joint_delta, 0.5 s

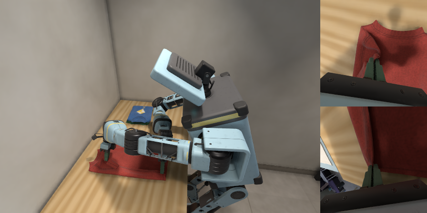R joints 85 17 -99 123 -133 62 110, 273 85 815, 0 51 -86, -1 -86 -51, 2. L joints 109 -7 -117 43 -91 78 51, 620 51 828, 13 31 -94, -2 -95 -32, 3. Torso joints 432. Base. Camera 205 697 1650, 11 -84 -54, -99 -14 1

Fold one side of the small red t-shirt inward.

R477528497503470455484498 L476471486457486495490498 B500500500
